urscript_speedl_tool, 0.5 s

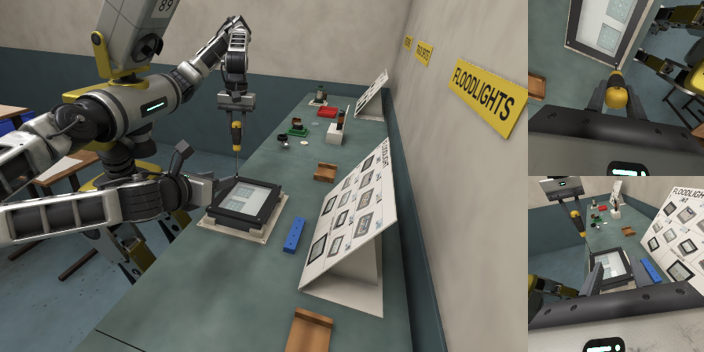R -90 327 541, 48 28 83, 87 -9 -48, 46. L -76 330 853, 0 100 0, -99 -1 15, 32. Base. Camera 566, 2 50 86, 100 -4 0

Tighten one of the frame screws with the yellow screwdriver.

speedl(in_tool([0.000, 0.000, 0.000, 0.00, 0.00, 0.00]), a=5) # right
rq_move(148) # right
speedl(in_tool([-0.001, -0.001, 0.013, 0.00, 0.00, 0.22]), a=5) # left
rq_move(254) # left
set_base([0.000, 0.000, 0.000])
